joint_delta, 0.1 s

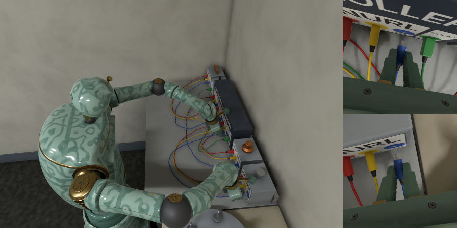R joints 116 33 -126 82 -111 59 -136, 663 -245 54, 39 -4 -92, -11 -99 0, 12. L joints 100 17 -101 63 97 -73 66, 702 113 53, 39 -4 -92, -11 -99 0, 12. Torso joints 238. Base. Camera 354 -653 989, 8 73 -68, 98 -17 -7

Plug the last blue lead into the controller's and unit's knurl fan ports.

R500500500501499501502488 L501502499502499500502488
